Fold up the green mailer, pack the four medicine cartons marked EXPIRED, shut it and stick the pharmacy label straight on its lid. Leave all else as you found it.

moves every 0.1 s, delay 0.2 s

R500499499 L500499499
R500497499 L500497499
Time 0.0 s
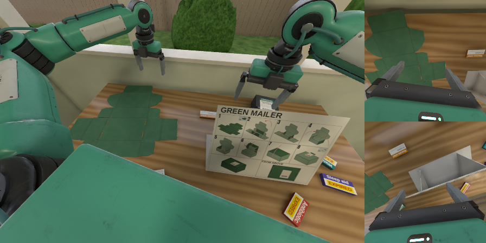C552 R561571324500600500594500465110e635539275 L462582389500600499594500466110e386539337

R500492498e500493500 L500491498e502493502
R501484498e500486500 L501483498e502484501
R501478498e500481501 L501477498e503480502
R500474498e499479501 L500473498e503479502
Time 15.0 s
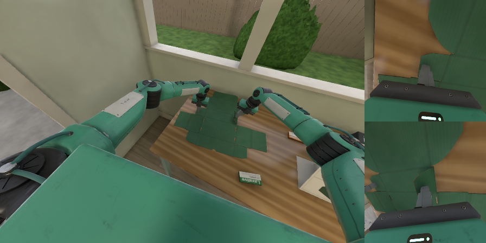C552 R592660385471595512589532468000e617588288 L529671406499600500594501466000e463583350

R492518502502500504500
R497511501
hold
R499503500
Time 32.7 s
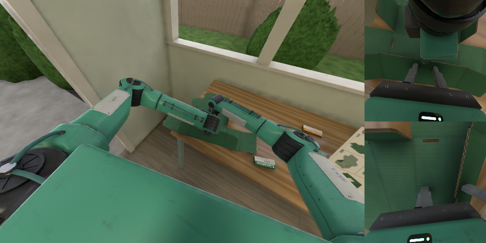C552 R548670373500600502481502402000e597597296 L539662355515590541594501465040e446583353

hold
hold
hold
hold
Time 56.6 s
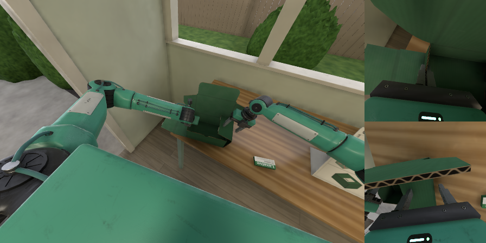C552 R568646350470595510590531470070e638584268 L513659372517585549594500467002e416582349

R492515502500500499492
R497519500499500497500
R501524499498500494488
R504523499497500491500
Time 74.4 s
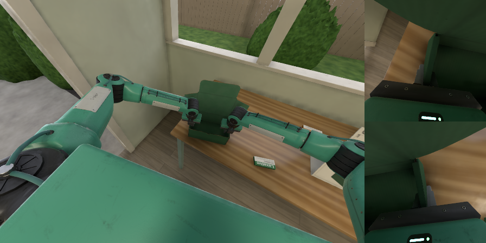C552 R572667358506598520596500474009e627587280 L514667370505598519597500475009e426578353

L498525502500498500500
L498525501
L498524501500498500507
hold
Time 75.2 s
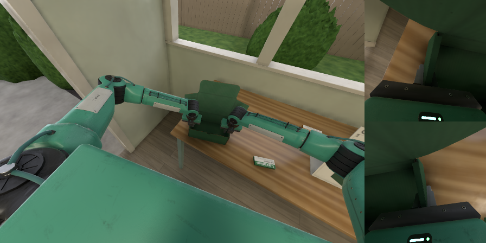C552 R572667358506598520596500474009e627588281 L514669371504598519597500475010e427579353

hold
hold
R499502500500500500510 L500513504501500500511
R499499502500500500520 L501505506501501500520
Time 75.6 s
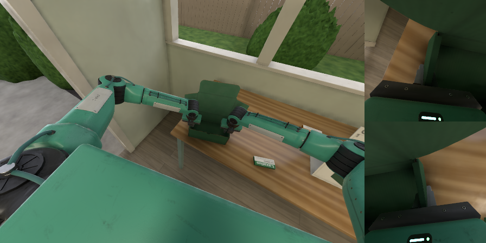C552 R572667358506598520596500474009e627588281 L514669371505598519597500475009e427579353

R500488503501501500500 L501491508
R501475502501501500503 L501475505502501499503
R500459499 L501457501e495476504
R500449496500499500509 L500448496501500500509
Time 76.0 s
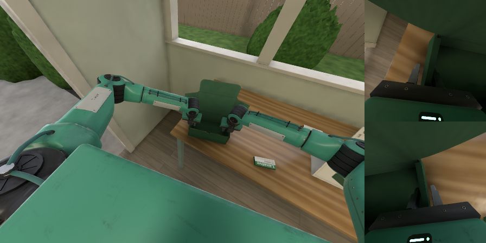C552 R572664357506598520596500472032e626586279 L514666372504598519597501474032e426578351

R505449491499493500500 L501446489499503501500
R511457486497485499512e516473491 L503451479497507502516
R518462480495477498500 L507454466495512503500
R523466474494472498512 L510456454493516504517e508478503
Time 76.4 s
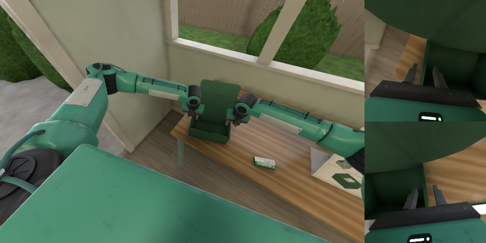C552 R573643355504598520598500480051e632578278 L515645369505598519595501470052e423568353

R525466470493469499500 L511455448493518504500e513476504
R525467470493469499513 L510456448493518504516e516478504
R526468470493469498500e509489486 L509457448492518504500e519481503
R524467472494470498512e514482478 L509458453493516504500
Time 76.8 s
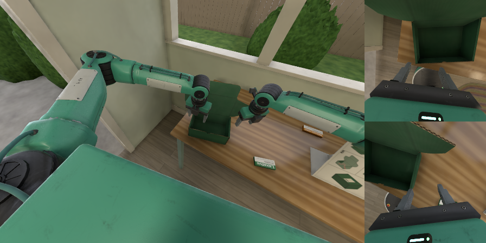C552 R584626343499599511596497528078e643564266 L519623347503600507584502445090e426555354

R520474475494474499500 L505475469495511503500
R517477481496479499500
R513483485496484499500
R510486488497487499500 L499500500
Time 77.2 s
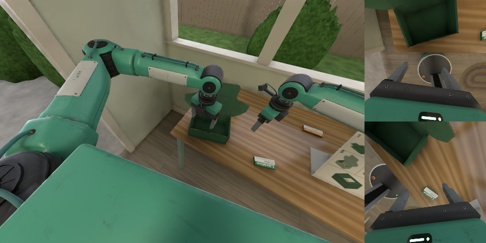C552 R592615333499600504580499560090e648558258 L521611335499600501574501433090e431549355

R505492492498492499500
hold
R499499499
hold
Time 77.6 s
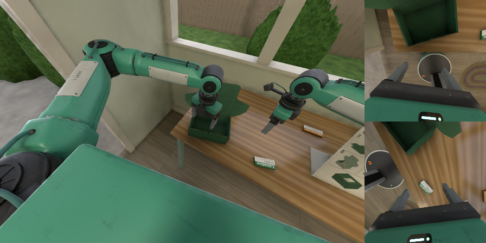C552 R596610329500600501569500572090e650556253 L522611334499600500574500433090e432549355

L499500499
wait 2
R498499498 L498500498
hold
R499499499
hold
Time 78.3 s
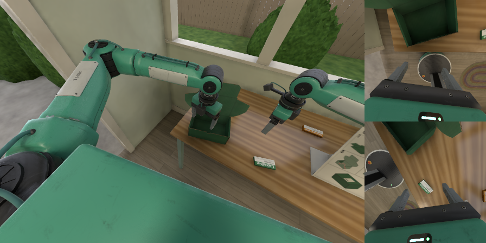C552 R596610329500600501569500572090e650556254 L522612334499600500574500433090e432550355

hold
B501498499
B503493496
B506486491
B509478485
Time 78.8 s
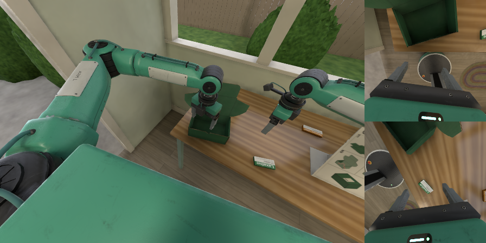C552 R596610329500600501569500572090e651556253 L522612334500600500574500433090e433550355

B512470480
B515463476
B518458473
L501499499 B520453469
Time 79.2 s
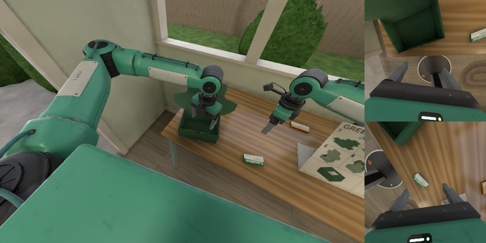C552 R596610329500600500569500572090e648556255 L522612334500600500574500433090e429550354

B522447465
B523443463
B524440461
B525436458
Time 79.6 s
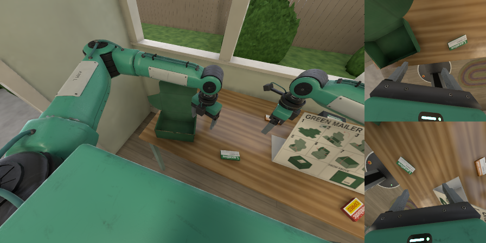C552 R596610329500600500569500572090e647556255 L522612334500600500574500433090e427550354

B525436458
B526434457
B526436459
B525437459
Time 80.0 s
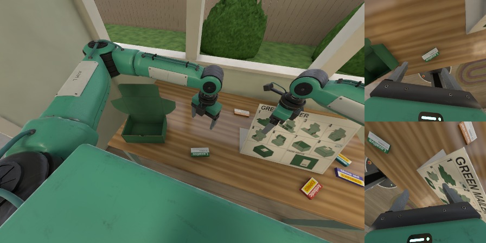C552 R596610329500600501569500572090e646556255 L522612334500600500574500433090e426550354

B524440460
B523442462
B522446465
B520452469
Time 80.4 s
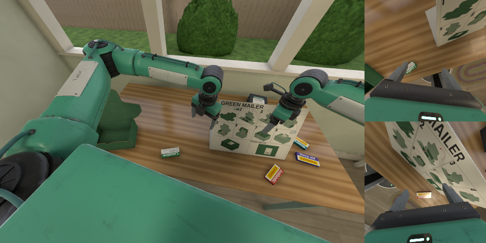C552 R596610329499600501569500572090e646556255 L521612334499600500574500433090e426550354

B518457471
B515463475
B512470480
B510477485
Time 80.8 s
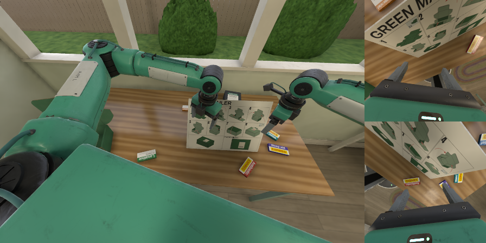C552 R595610329499600501569500572090e647556255 L521612334499600500574500433090e427549354

B507484490
B503492495
hold
hold
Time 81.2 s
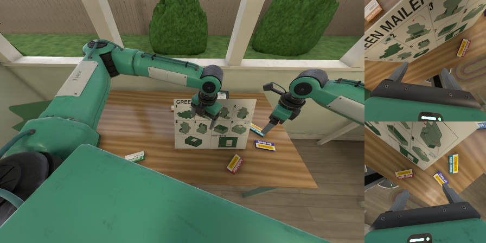C552 R595610329499600501569500572090e648556254 L521612334499600500574500433090e430550355

hold
hold
R503503501 L504502498
R510516511 L518516488
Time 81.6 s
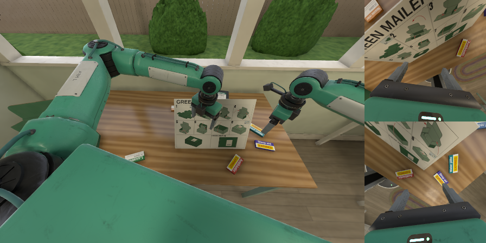C552 R596610329500600501569500572090e651556254 L522612334500600500574500433090e432550355

R519531523 L534532477
R525539528 L543539472
R526541528 L545540471
R525540527 L543539471e553524492
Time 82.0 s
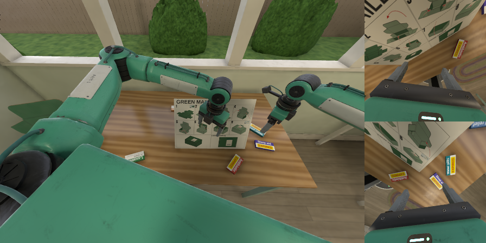C552 R602619336500600500569500572090e650559255 L532621328499600500574500433090e442554356

R524538527501501500500 L541539472e552524488
R524538528 L542538472e549526485
R524538528 L541538472500501499500e548527481
R521533524 L536534476
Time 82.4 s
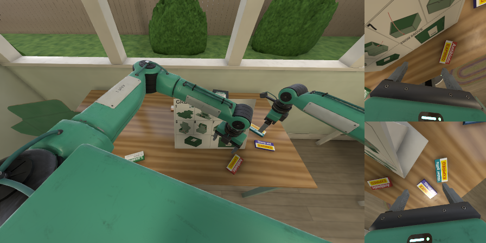C552 R615640350499600500570501572090e644569263 L554641314499600500574501433090e471568350

R517528520 L531528480
R512520515 L522520485
R507512510 L514513490
R503505505e494501508 L506506495
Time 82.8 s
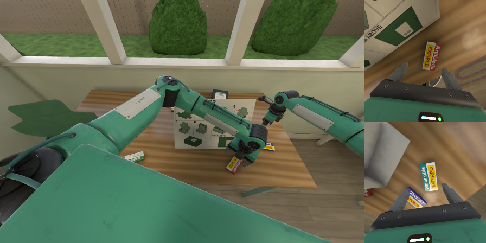C552 R622652358499600500570501572090e639574268 L566653305499600500573501432090e483575344

L501501498
hold
hold
hold
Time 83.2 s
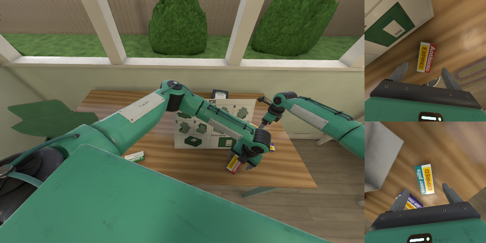C552 R624654360499600501570500572090e637575271 L569656304499600500573500432090e488578341

hold
R499498499 L499499501
L499498501
hold
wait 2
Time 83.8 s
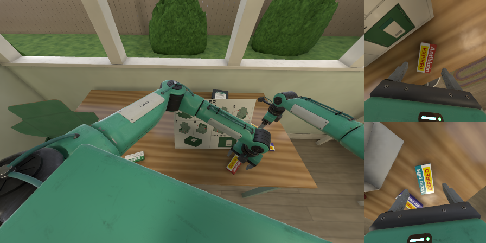C552 R624654360499600501570500571090e637575271 L569656304499600500573500432090e488578341

R500517500500500500497 L499518500500500500497
R501534500500501500500 L500535501e503518493
R501536500500501500497 L500536501500500500497
R500524500 L500524500
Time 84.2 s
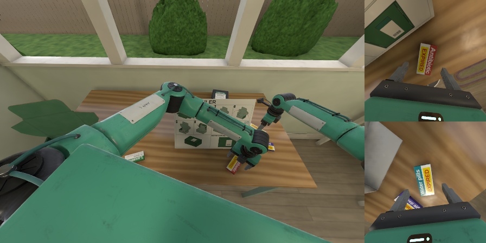C552 R625660360499600501570500571087e637577272 L570661305499600500573500432087e488580341

R499512499500500499497 L498513499500500500497
hold
R498498499501500500497 L498499499500500500497
hold
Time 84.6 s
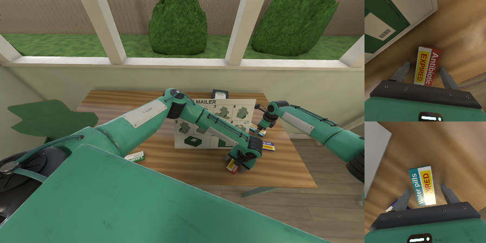C552 R625669360500600500571500571082e633583273 L570671305499600500573501432081e489586338

R499499499500500500497 L499499500500500500497
hold
R499499500500500500497 L499499500500500499497
hold
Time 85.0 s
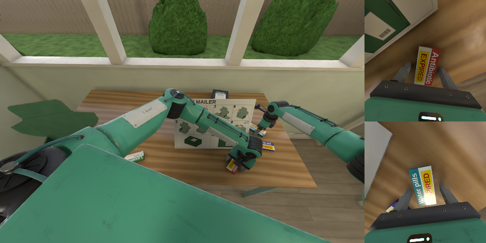C552 R625669360499600501571500571076e633583272 L569671305499600500573501432075e489586338

R499498499500500499497 L499499499501500500497
hold
R499498499500500500497 L499499499500500500497
hold
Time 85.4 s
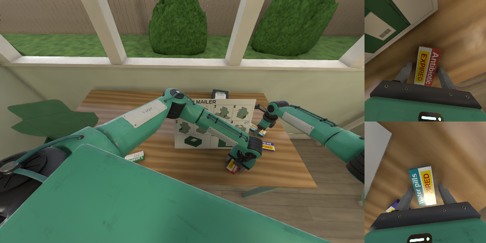C552 R625669360500600501571500571070e633583273 L570671304499600500573501432069e489586338

hold
R498499499500500500497 L499499500500500500497
hold
R499499499500500500497 L499499499500500500497
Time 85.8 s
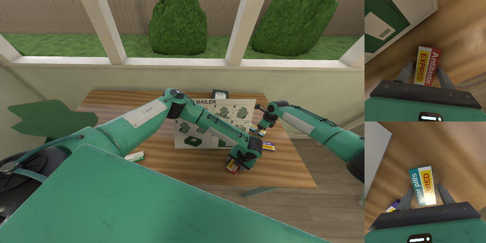C552 R625669360500600501571500571064e633583273 L570671304499600500573501432063e489586338

hold
R499498500500500500497 L499499499500500500497
hold
R499498499500500499497 L499499500500500499497
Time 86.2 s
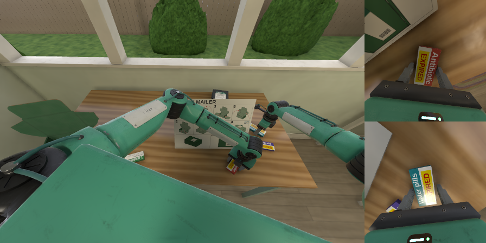C552 R625669360499600501571500571058e633583273 L570671304499600500573501432057e489586338

R499499499
R499499499500500500497 L498499500500500500497
hold
R499498499500500500497 L499499499500500500497
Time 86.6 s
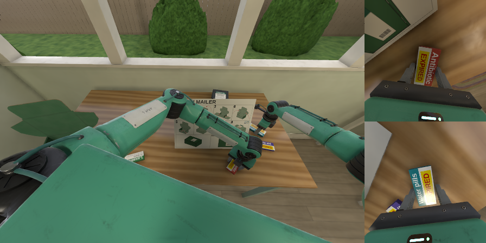C552 R625669360500600500571500571052e633583273 L570671305500600500573500432051e488586338

hold
R499498500500500500497 L499499499500500500497
hold
R499496499501500500497 L499496500500500500497
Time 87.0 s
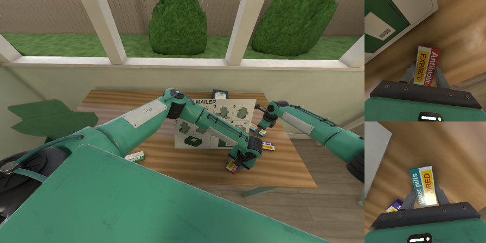C552 R625669360500600500571500571049e633583273 L570671304499600500573500432049e488586338

R499478499 L499477500
R498459496500501500497e510480496 L495459500500499500497e496476510
R495456484500506500500e517476486 L480457503501497500500
R492463469500513500500 L465464507500494500500
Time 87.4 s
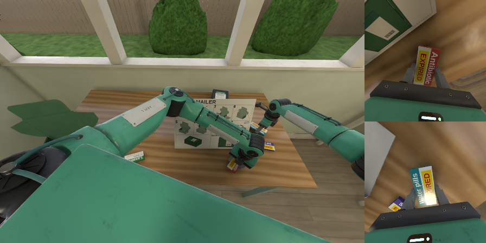C552 R625663360499600501571500571049e634581271 L569664304499600499573500432049e488584339

R491471456499519500500 L451472512500492500500
R488474447499523500500 L442477514500491500500
R484476445499524500500 L439478514500490500500e443485519
R479478449499524500500 L439478514500490501500e442484515
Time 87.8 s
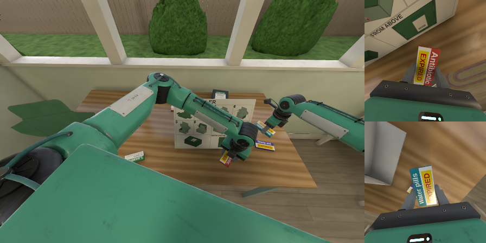C552 R622648346500600501584500553049e644572260 L553650309500600500580501439049e475574348

R470479457499523501500 L438479515499490501500e438483511
R459480467499522501500 L438479515499490500500
R450481475499521500500e500496503 L439479514500490500500
R444482479500521500500e496497513 L438479515500490501500
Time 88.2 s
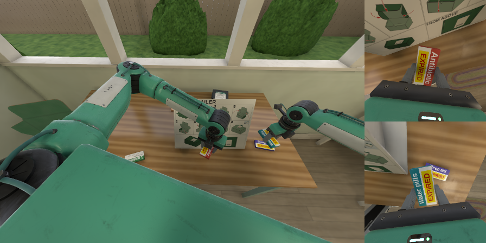C552 R609637324500600501599500517049e653568244 L524639316500600500589500454049e442565355

R442482481499521500500e492498522 L437479515500490501500
R443483482499520501500 L443480513500490501500
R450485484500517501500 L465488507
R459487486500514500500 L488496502
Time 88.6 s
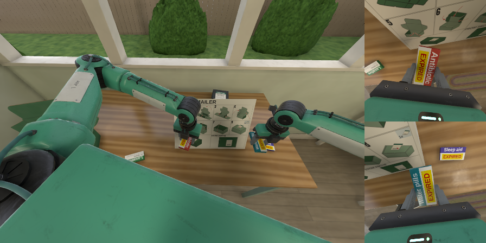C552 R588631317500600500599500490049e652567249 L501631322500600500594500466049e419560353

R471491490499510500500
R480494492499507501500
R488496495500504501500
L499499498500499500500
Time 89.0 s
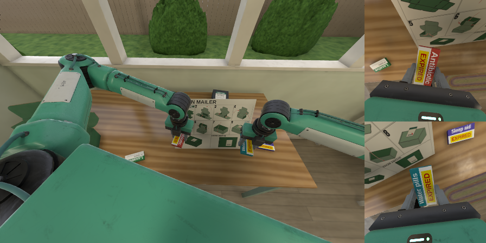C552 R571626312500600500596500471049e647567258 L495629323499600500595501469049e409558350

hold
hold
hold
hold
hold
